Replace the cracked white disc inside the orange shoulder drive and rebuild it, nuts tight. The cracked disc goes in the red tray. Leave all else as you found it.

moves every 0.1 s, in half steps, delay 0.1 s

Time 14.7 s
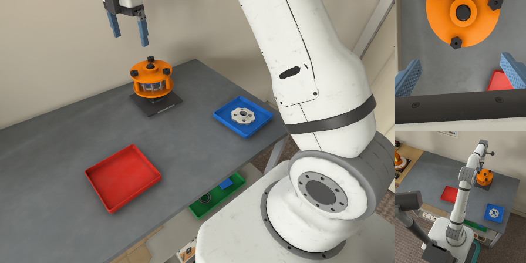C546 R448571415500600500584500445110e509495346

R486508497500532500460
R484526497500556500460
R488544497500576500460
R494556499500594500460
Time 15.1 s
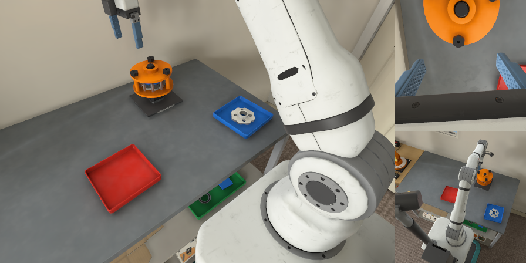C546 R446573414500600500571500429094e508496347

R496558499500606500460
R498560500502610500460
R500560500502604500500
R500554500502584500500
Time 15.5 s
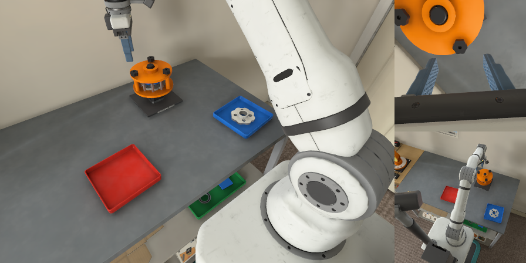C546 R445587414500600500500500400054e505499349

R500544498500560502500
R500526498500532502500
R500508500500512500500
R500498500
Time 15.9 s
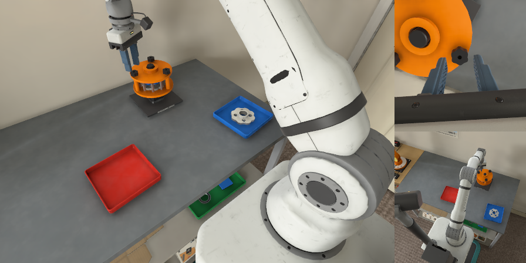C546 R445594414500600500464500407036e504501350

R500498500500500500500
hold
R500506500
R500518500500502500500
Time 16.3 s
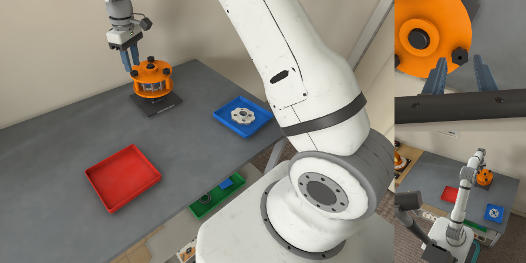C546 R445594414500600500464500407036e504501350

R500526500
R500524500
R500520500
R500516500
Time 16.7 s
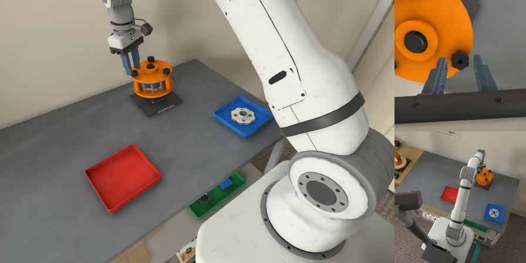C546 R445599414500600500463500407036e503503351

R500512500
hold
hold
hold
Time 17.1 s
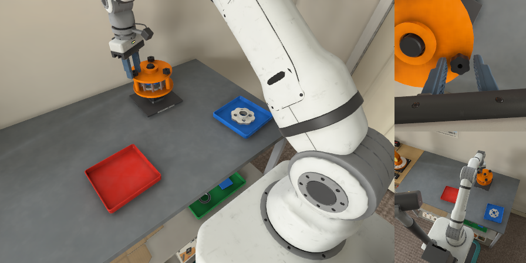C546 R445601414500600500463500407036e503503352

R502500500500500500479
hold
hold
hold
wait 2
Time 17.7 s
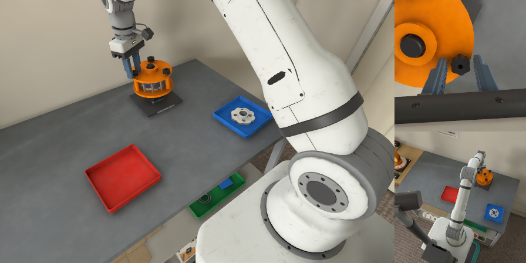C546 R445601414500600500463500407035e503503352

hold
hold
hold
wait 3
R500500500500482500500
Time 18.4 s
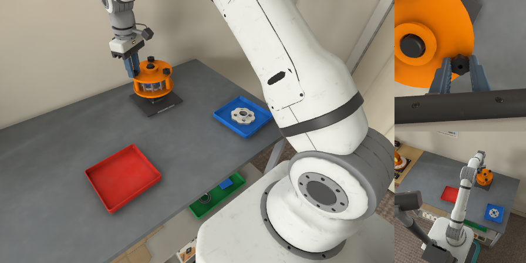C546 R445601414500600500463500407023e503503352

R500500500500458500500
R500500500500422500500
R500500500500396500500
R500500500500382500500
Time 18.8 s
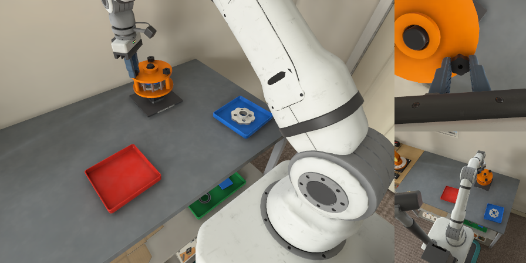C546 R445601414500600500499500400023e503503352

R500498500500380500500
R500498500500380500500
R498498500500380500500
R498498500500378500500
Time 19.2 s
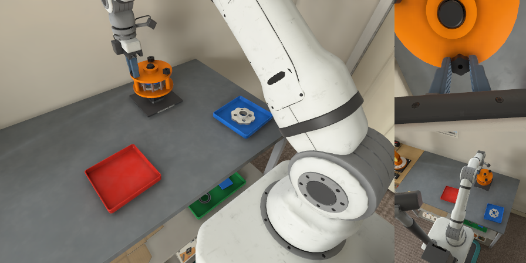C546 R445601414500600500565500424023e503503352

R498498500500378500500
R498498500500378500500
R498498500500380500500
R498498500500380500500
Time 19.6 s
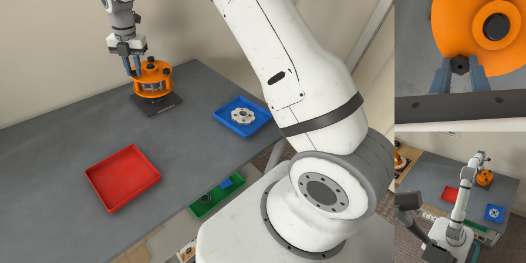C546 R445601414500600500600500508023e503504352

R498498500500378500500
R498498500500378500500
R498498500500378500500
R498498500500380500500
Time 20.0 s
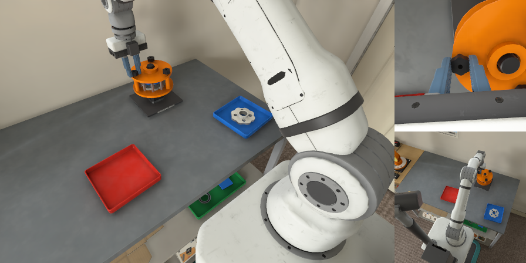C546 R445601414500600500561500579023e503503352

R498498500500380500500
R498498500500378500500
R498498500500378500500
R498498498500378500500
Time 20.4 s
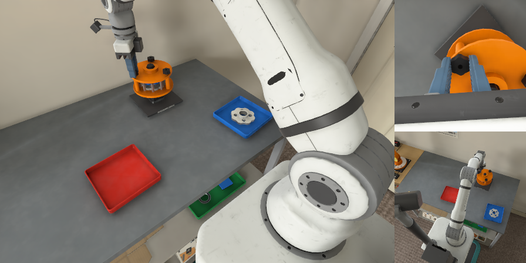C546 R445601414500600500482500598023e503503352

R498498498500380500500
R498498498500380500500
R500498498500378500500
R500498500500378500500
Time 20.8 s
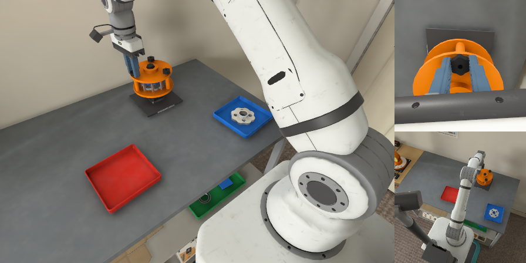C546 R445601414500600500415500553023e503503352

R500498500500378500500
R500498500500380500500
R500498500500388500510
R500498500500432500509
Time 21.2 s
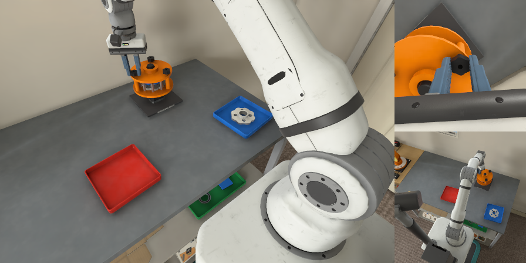C546 R445601414500600500404500473023e503503352

R500498500500490500500
R500498500500554500500
R500500498500598500500
R500500500500620500500
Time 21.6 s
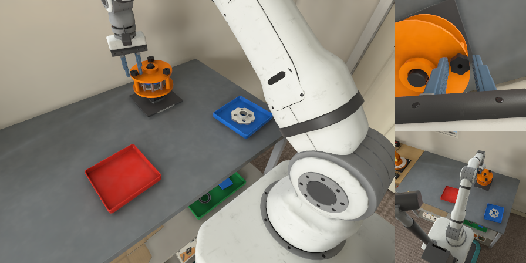C546 R445600414500600500403500476032e503503352

R498500500500624500500
R500500500500624500500
R500500500500624500500
R500500500500626500500
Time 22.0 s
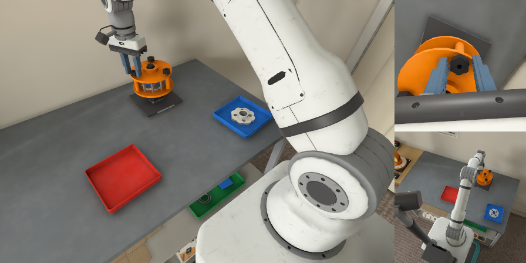C546 R445601414500600501412500548032e503503352

R500500500500626500500
R500500500498624500500
R500498500500624500500
R500500500500626500500
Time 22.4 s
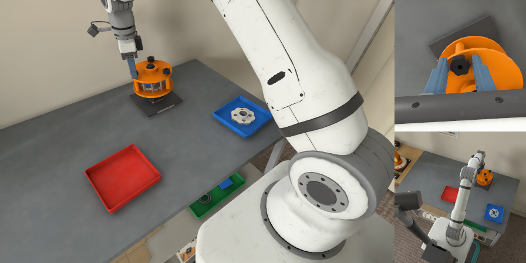C546 R445601414500600500480500598032e503503352

R500500500500626500500
R502500500500624500500
R502498500500624500500
R500498500500624500500
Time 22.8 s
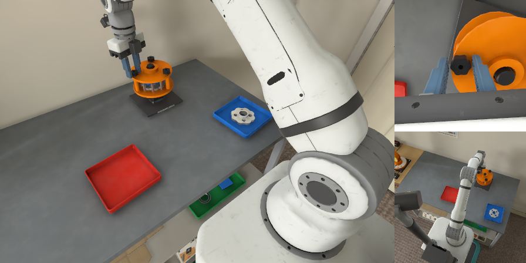C546 R445601414500600500569500572032e503503352

R500498500500624500500
R500500500500624500500
R500500498500626500500
R500500498500626500500
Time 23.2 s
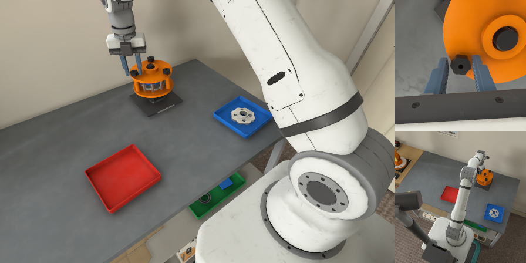C546 R445601414500600500600500505032e503504352

R500500500500624500500
R500500500500624500500
R500498500500624500500
R500498500502626500500
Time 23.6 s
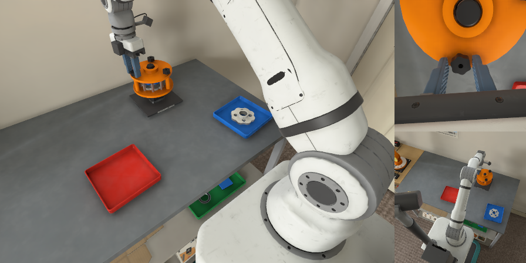C546 R445601414500600500569500428032e503504352

R500498500502616500468
R500500498500570500500
R500500498500510500500
R500500500500446500500
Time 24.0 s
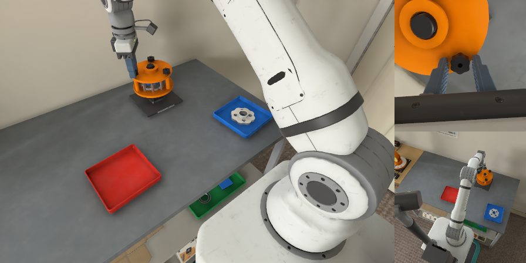C546 R445601414500600500503500400027e503503352

R500500500500402500500
R500500500500380500500
R500500500500376500500
R500500500500376500500
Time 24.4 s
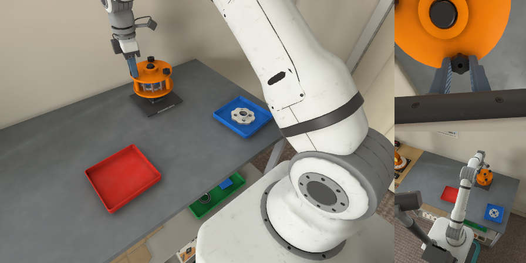C546 R445601414500600501563500422023e503503352

R500500500500374500500
R500500500500374500500
R500500502500376500500
R500500502500376500500
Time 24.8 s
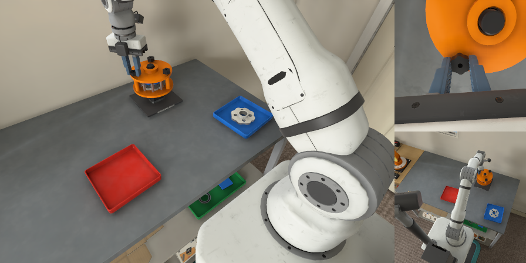C546 R445600414500600500600500497023e503503352

R500498502500374500500
R498498502500374500500
R498498502500376500500
R498498502500376500500
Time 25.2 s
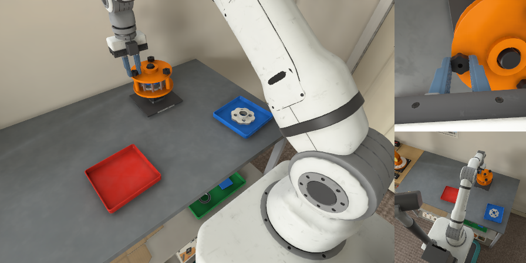C546 R445600414500600500575500567023e503503352

R498498500500376500500
R498498500500374500500
R498498500500374500500
R496498499500374500500
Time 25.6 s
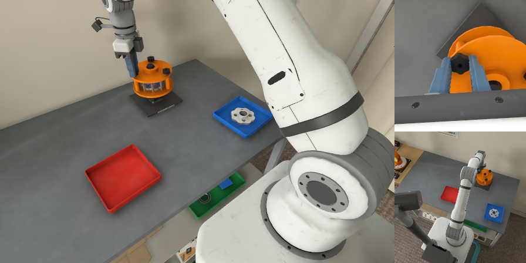C546 R445600414500600500499500600023e503503352

R496498499500376500500
R496498499500376500500
R498498498500376502500
R498498498500374502500
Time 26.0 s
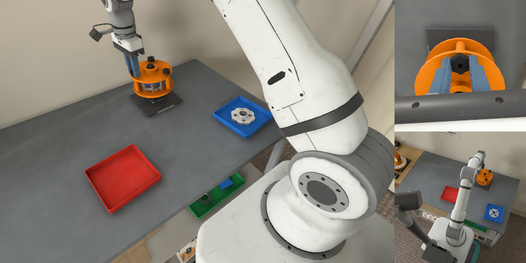C546 R445600414501600500423500564023e503504352

R498498498500374502500
R498498498500374502500
R498498498500384500500
R498498498500424500500
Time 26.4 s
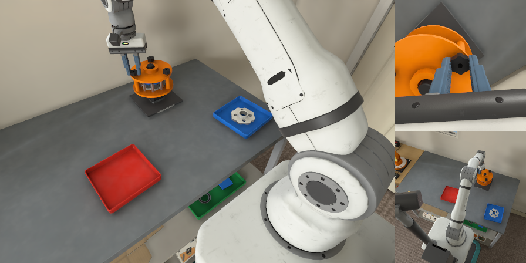C546 R445600414500600500404500473023e503503352

R498498498500468500500
hold
hold
R500498498500508500510
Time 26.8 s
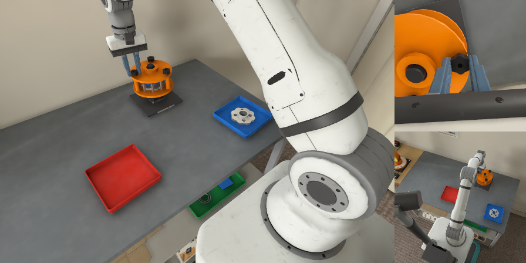C546 R445600414500600501413500451023e503503352

R500498498500522500509
R500498498500560500500
R500498498500598500500
R500500500500622500500
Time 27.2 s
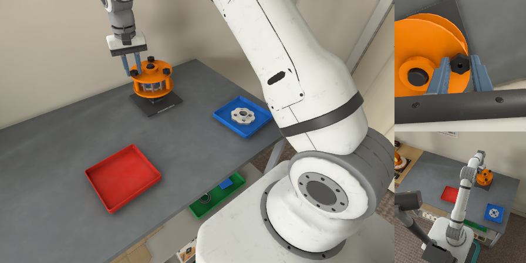C546 R445600414500600500403500476032e503503352

R500500500500626500500
R500500500500624500500
R500500500500624500500
R500500500500624500500
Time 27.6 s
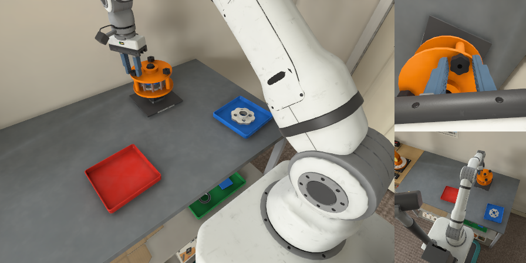C546 R445600414500600500418500557032e503503352

R500500500500626500500
R500498498500626500500
R500498498500624500500
R500500500500624500500
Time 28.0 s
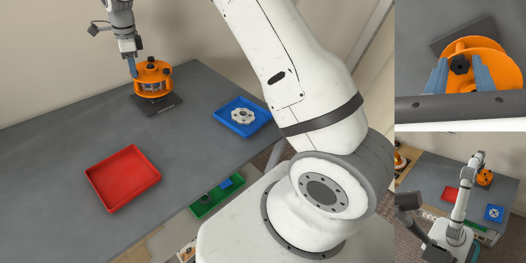C546 R445600414500600500480500598032e503503352

R500500500500624500500
R500500500500626500500
R500498500500624500500
R500500500500624500500
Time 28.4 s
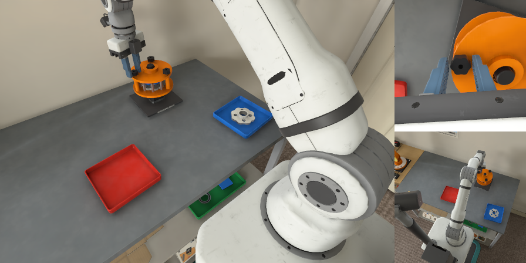C546 R445600414500600500570500572032e503503352

R500500500500624500500
R500500500500626500500
R500498498500626500500
R500500498500624500500
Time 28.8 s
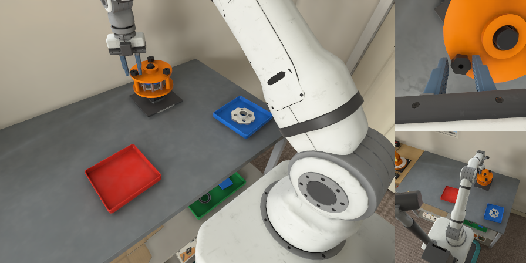C546 R445600414500600500600500494032e503503352

R500500500500624500500
R502500500500624500500
R502498500500626500500
R500498500500626500500
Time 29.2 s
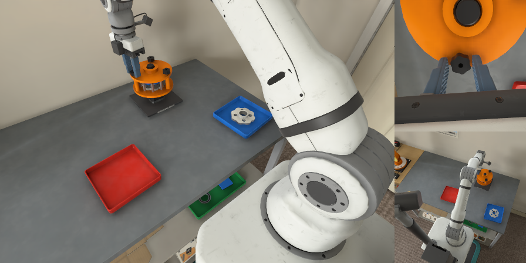C546 R445600414500600500561500421032e503503352

R500498500500616500468
R500500500500568500500
R500500500502510500500
R500500500502446500500
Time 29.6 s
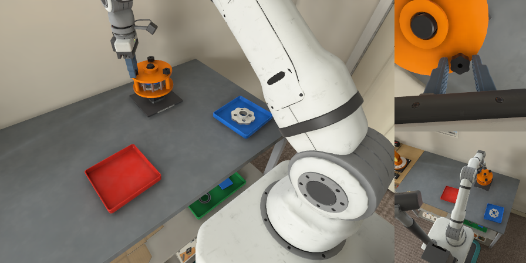C546 R445600414500600500503500400025e503503352

R500500500500402500500
R500500500500380500500
R500500500500376500500
R500500500500376500500
